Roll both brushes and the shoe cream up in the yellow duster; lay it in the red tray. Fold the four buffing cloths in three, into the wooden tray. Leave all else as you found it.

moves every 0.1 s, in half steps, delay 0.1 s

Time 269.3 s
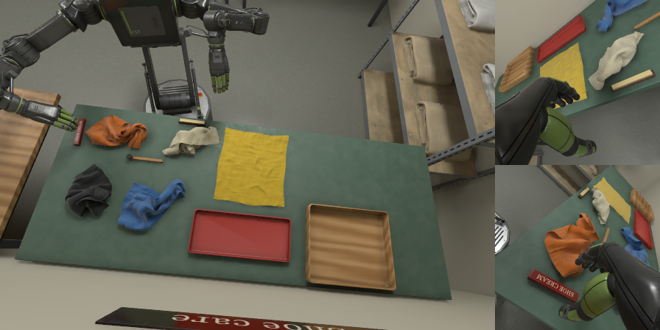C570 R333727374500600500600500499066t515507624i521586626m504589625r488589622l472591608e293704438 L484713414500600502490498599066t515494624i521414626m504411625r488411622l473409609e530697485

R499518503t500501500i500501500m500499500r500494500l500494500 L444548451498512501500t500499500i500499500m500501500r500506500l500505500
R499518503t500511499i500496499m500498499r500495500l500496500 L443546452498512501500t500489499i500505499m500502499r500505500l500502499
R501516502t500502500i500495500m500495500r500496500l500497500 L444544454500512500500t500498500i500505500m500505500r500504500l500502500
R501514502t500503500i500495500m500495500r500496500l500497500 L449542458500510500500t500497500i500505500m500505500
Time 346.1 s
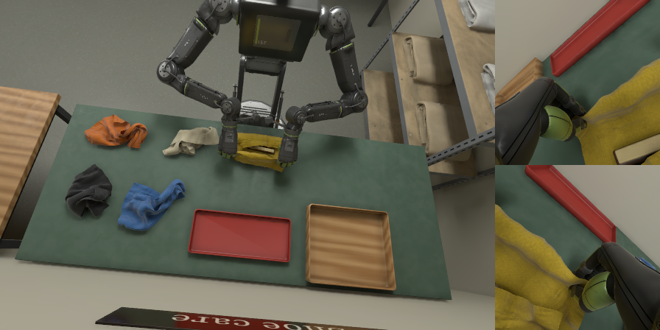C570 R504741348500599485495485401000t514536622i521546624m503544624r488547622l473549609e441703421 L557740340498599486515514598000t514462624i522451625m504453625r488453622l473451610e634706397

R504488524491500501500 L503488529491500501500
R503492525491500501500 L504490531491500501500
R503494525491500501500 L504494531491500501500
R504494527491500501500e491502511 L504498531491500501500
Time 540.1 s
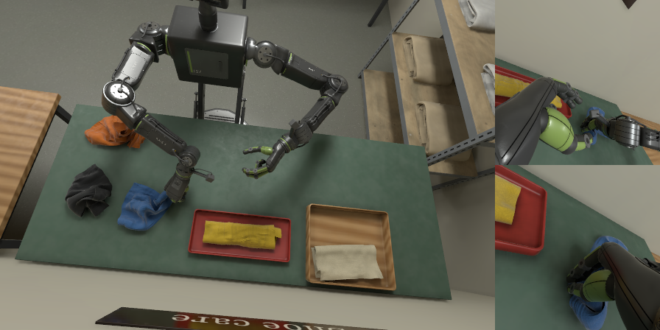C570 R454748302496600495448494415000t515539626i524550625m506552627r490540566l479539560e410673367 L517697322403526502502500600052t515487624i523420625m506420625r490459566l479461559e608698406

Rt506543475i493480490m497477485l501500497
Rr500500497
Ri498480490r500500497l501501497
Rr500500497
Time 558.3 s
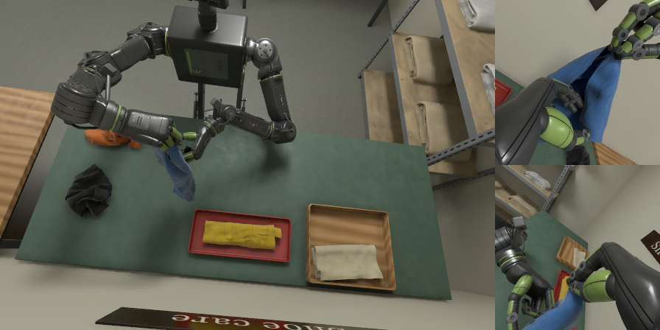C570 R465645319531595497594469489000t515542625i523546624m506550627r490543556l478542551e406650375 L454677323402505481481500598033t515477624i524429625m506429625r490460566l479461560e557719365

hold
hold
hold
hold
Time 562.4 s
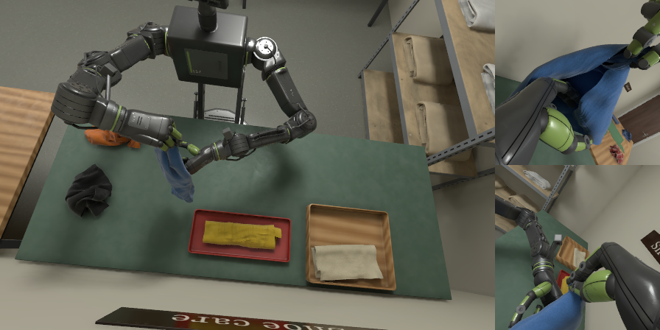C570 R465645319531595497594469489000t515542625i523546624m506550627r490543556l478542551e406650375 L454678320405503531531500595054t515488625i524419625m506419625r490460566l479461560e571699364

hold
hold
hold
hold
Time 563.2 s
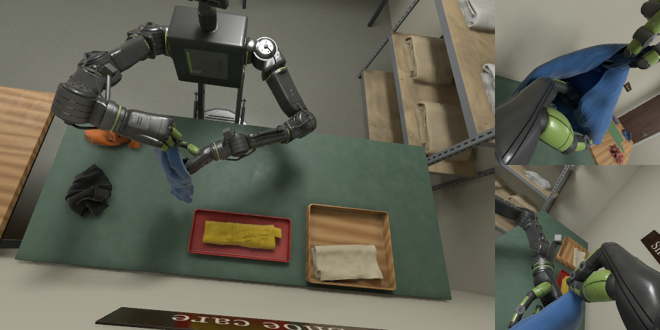C570 R465645319531595497594469489000t515542625i523546624m506550627r490543556l478542551e406650375 L454678320405503531531500595054t515488625i524419625m506419625r490460566l479461560e571699364

hold
hold
L494494502500504500500
L491490501500508500500
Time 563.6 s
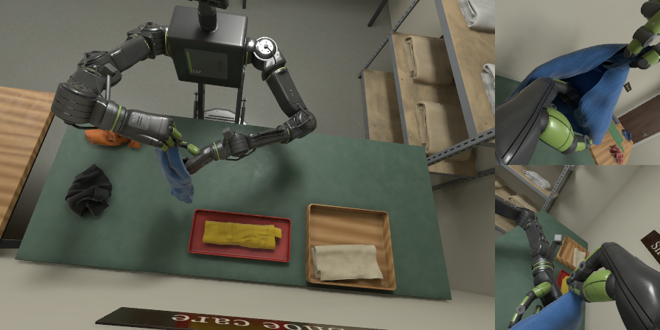C570 R465645319531595497594469489000t515542625i523546624m506550627r490543556l478542551e406650375 L454678320405503532532500595054t515488625i524419625m506419625r490460566l479461560e570699363

L490490500500510500500
L493492500500508500500
L494494502
hold
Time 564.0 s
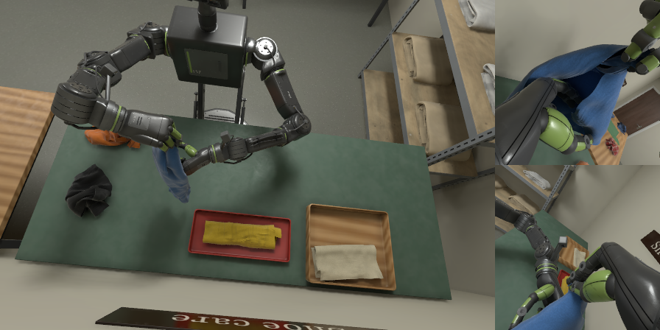C570 R465645318531595497594469489000t515542625i523546624m506550627r490543556l478542551e406650375 L452676320407503538538500593054t515488625i524419625m506419625r490460566l479461560e566702362

hold
hold
hold
hold
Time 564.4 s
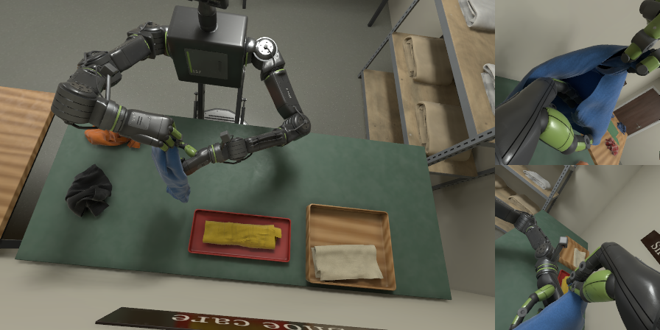C570 R465645319531595497594469489000t515542625i523546624m506550627r490543556l478542551e406650375 L452676320407503537537500593054t515488625i524419625m506419625r490460566l479461560e566702362

hold
hold
hold
hold
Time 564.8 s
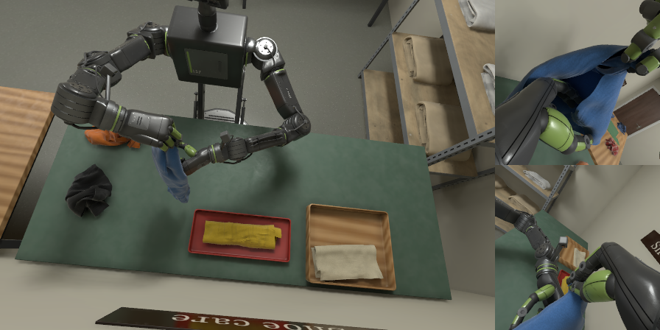C570 R465645319531595497594469489000t515542625i523546624m506550627r490543556l478542551e406650375 L452676320407503537537500593054t515488625i524419625m506419625r490460566l479461560e566702362

hold
hold
Lt500494500i500505500m500505500
Lt500493500
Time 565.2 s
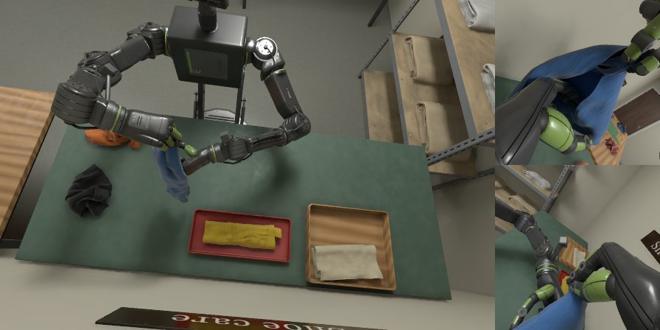C570 R465645319531595497594469489000t515542625i523546624m506550627r490543556l478542551e406650375 L452676320407503537537500593052t515487625i524420625m506419625r490460566l479461560e566702362

Li500505500m500505500
Lt500495500i500505500m500505500
Lt500496500i500505500m500505500
Lt500496500i500504500m500505500
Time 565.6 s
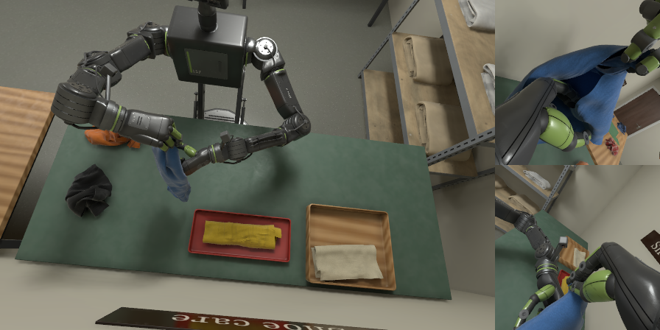C570 R465645319531595497594469489000t515542625i523546624m506550627r490543556l478542551e406650375 L452676320407503537537500593038t515480625i524427625m506427625r490460566l479461560e566702362

Lt500496500i500504500m500505500
Lt500496500i500504500m500505500
Lt500495500i500504500m500505500
Lt500495500i500504500m500505500
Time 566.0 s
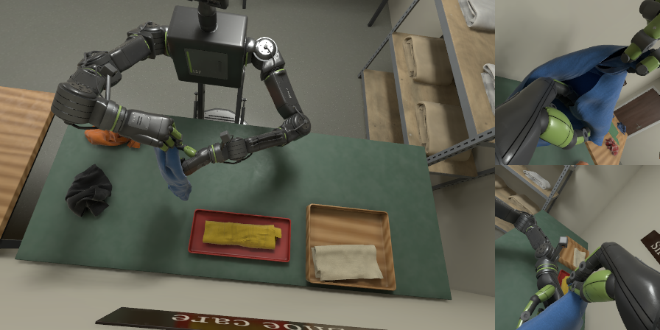C570 R465645319531595497594469489000t515542625i523546624m506550627r490543556l478542551e406650375 L452676320407503537537500593028t515475625i524432625m506433625r490460566l479461560e566702362

Lt500495500i500504500m500505500
Lt500495500i500504500m500505500
Lt500495500i500504500m500505500
Lt500495500i500504500m500505500
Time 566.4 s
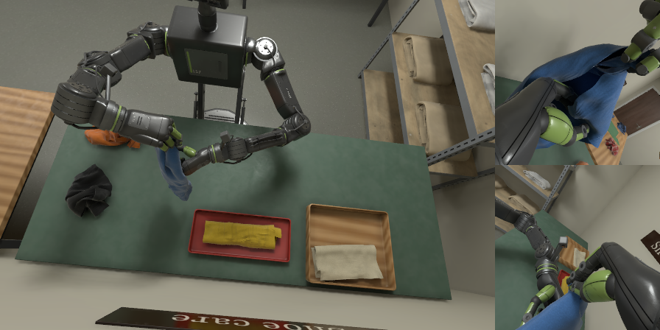C570 R465645319531595497594469489000t515542625i523546624m506550627r490543556l478542551e406650375 L452676320407503537537500593017t515469625i524437625m506439625r490460566l479461560e566702362

Lt500495500i500504500m500505500
Lt500495500i500505500m500505500
Lt500495500i500505500m500505500
Lt500495500i500505500m500506500
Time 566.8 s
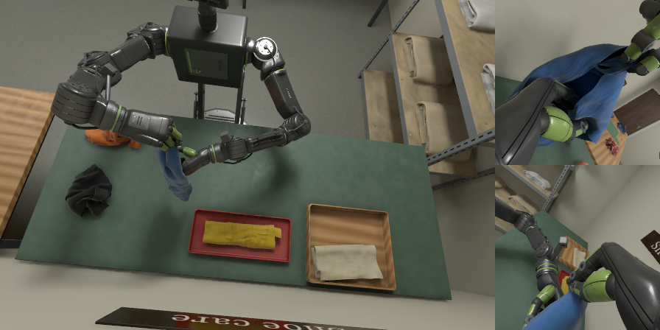C570 R465645319531595497594469489000t515542625i523546624m506550627r490543556l478542551e406650375 L452676320407503537537500593005t515463625i524442625m506445626r490460566l479461560e566702362

Lt500494500i500505500m500506500
Lt500494500i500505500m500506500
Lt500492499i500506500m500506499
Lt500495499i500507499
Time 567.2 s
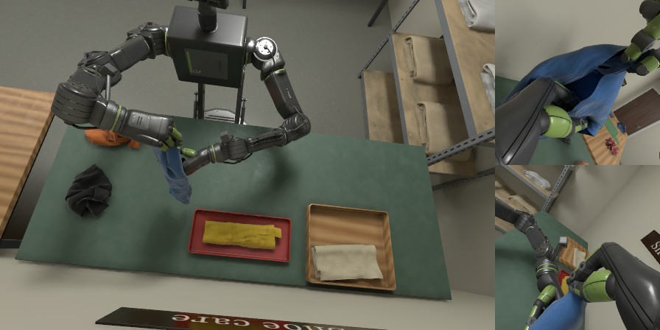C570 R465645319531595497594469489000t515542625i523546624m506550627r490543556l478542551e406650375 L452676320407503537537500593000t515462626i524446626m507448627r490460566l479461560e566702362

Lt500496498i499508498m500504498
Lt501480493i497509496m498511494r500500499l500500499
Lt503465485i495514494m497517490r500500497l500500497
Lt506453475i494519490m497523485l501500497
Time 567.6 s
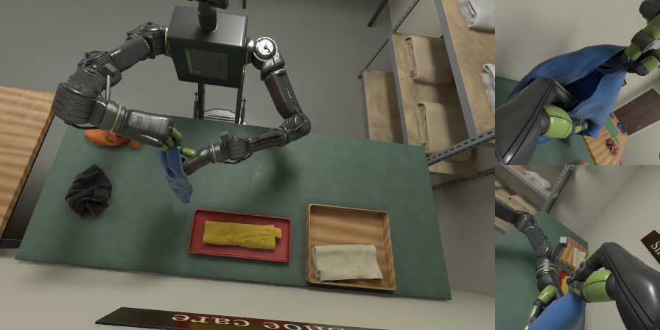C570 R465645319531595497594469489000t515542625i523546624m506550627r490543556l478542551e406650375 L452676320407503537537500593000t514462626i524449626m506449627r490460565l479461559e566702362

Lr500500497
Lr500500497l501499498
Ll500500498
Lr500500497l500500498
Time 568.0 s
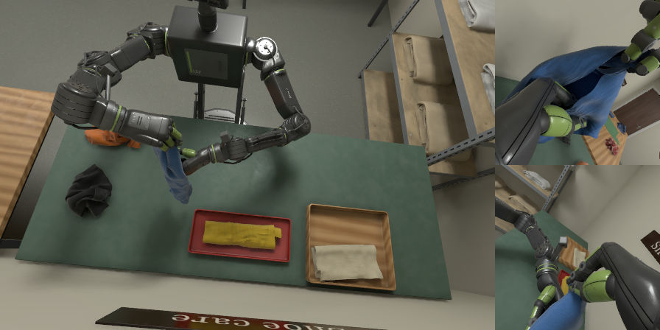C570 R465645319531595497594469489000t515542625i523546624m506550627r490543556l478542551e406650375 L452676320407503537537500593000t514460625i523448626m507449627r490460561l479460556e566702362

Lr500500497l500500498
Ll500499498
Lr500499497l500499498
Ll500499498
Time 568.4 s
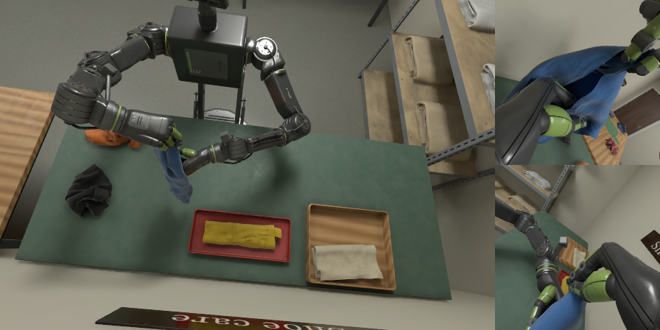C570 R465645319531595497594469489000t515542625i523546624m506550627r490543556l478542551e406650375 L452676320407503537537500593000t514460625i523448626m506449627r490460558l479460553e566702362

Ll500499498
Lr499499499
R498498504 L501496504l500499499
R491500504502508499500 L506494505498498497500r499499499
R482500505504518499500 L511492505497496492500r500498499
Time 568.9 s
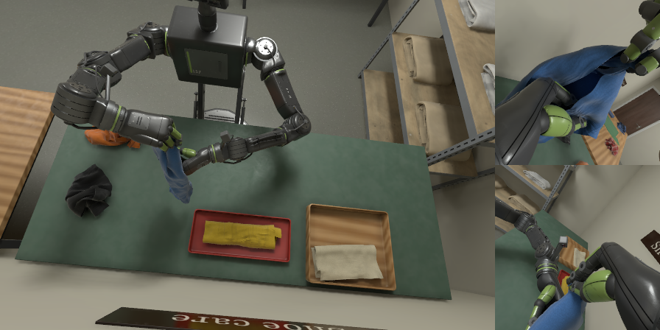C570 R464645319531595497594469486000t515542625i523546624m506550627r490543556l478542551e404651376 L453676320407504537537500593000t514460625i523448626m506449627r490458556l478458551e567701362

R476502507506524498500 L513490508496494491500e525462505
R472504509506528498500 L517490510495492489500
R472506509507530500500e447504525 L521488510496490488500
R475506510509530499500 L521488510496490488500
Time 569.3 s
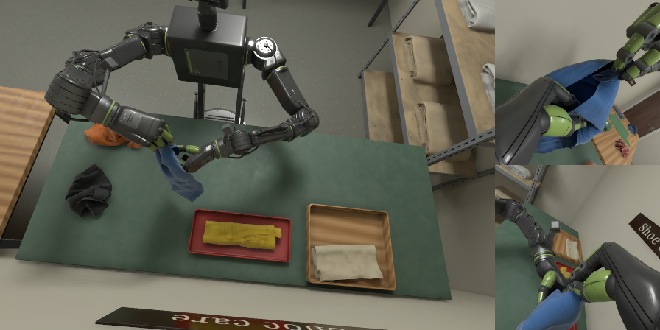C570 R459647320530595496589470465000t515542625i523547624m506550627r490543556l478542551e393653379 L456675321406512531531499595000t515460625i523448626m506449627r490457556l478458551e574692364

R480508509509530499500 L522486511496492488500
R481510508507530500500 L524486510496492488500
R485510506507530500500 L524486510494490487500
R488510508508530497500 L524484510493490486500
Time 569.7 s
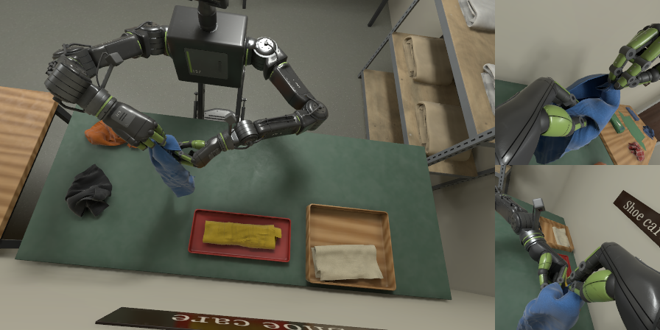C570 R454649321530595495578472444000t515542625i523547625m506549626r490543556l478542551e384653384 L462672323405522524524500597000t515460625i523448626m506449627r490457556l478458551e579684367

R491512511510528493500 L525484512493492483500
R491514511510528490500 L526482513491494480500
R491516511510528490500 L526480513489494481500
R492518513509528492500 L528480512489492481500
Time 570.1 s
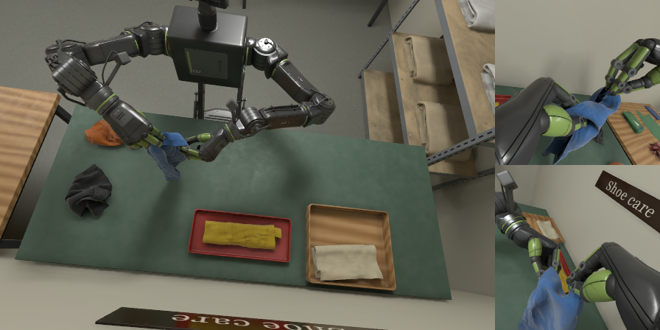C570 R453653323535594495562473427000t515542625i523547625m506549626r490543556l478542551e377655389 L468669324408536516519503598000t515460625i523448626m506450627r490457556l478458551e583678370

R494518516509528492500e472498527 L530480516489492481500e515466519
R494520519510528490500e473498528 L530480516489494481500
R495522521510528490500e475502524 L531478517490494478500
R495524518510526490500e479502522 L530478516491494480500
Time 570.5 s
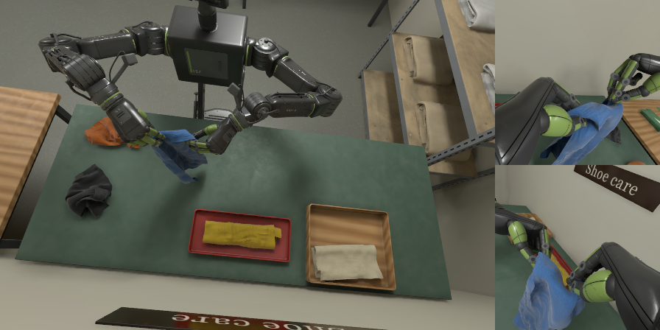C570 R452658326540591494543475413000t515542625i524547625m506549626r490543556l478542551e371655395 L475666327414551508514508599000t515460625i523448626m506450627r490457556l478458551e586671374

R497524517509524492500 L529480514490494482500
R499522516507522493500 L526484513491494484500
R500516514508518494500 L522484511494494487500
R499512513507514495500 L518486509495496489500
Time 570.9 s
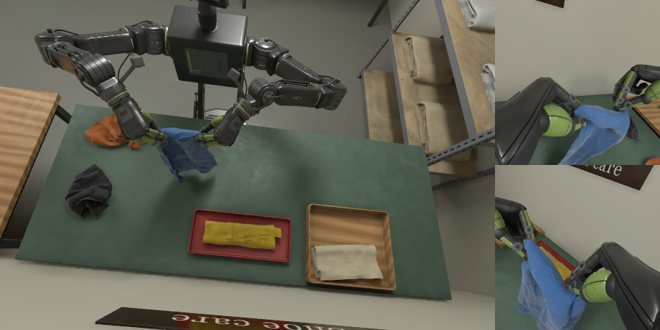C570 R452662329545589493527479406000t516542625i524547625m506549626r490543556l478542551e368655399 L481662329421561501511513599000t515460625i523448626m506450626r490457556l478458551e588667377

R498508508503508498500 L512490506
hold
hold
hold
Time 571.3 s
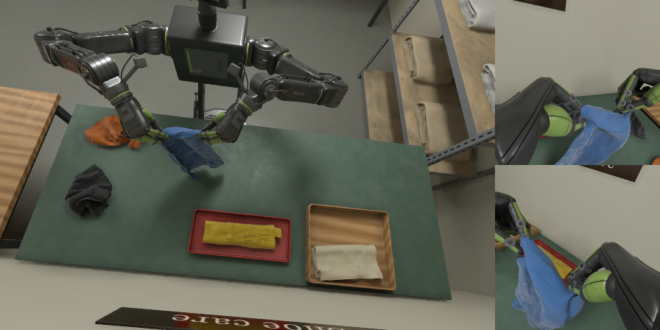C570 R452664330546588492523480405000t516542625i524547625m506549626r490543556l478542551e367655400 L482662330423564500511513598000t515460625i523448626m506450626r490457556l478458551e588666377

hold
Rt504534482i496488494m498485489r500500501l500500501
Rt501508495i500505500m500505497r500498504l501498504
Rt500480500i503526502m500522500r500498508l501498506
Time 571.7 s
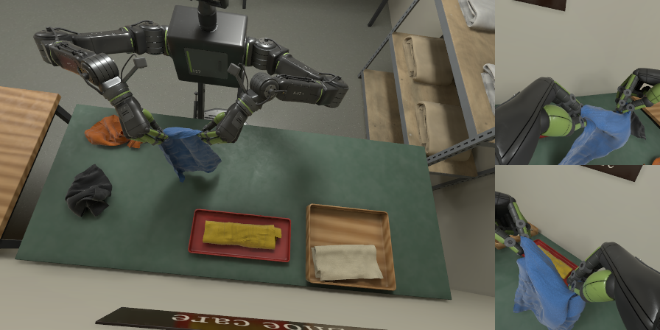C570 R452664330546589492523480405000t516543624i521551626m506550626r490543557l478541552e367655400 L482662330423564500511513598000t515460625i523448626m506450626r490457556l478458551e588666377

Rt500471501i503526501m500526500r500498508l501498506
Rt498465501i500524499m500524500l500499504
Rt499482499i499513498m500515499r500499503l500499503
Rt500494500m500507500
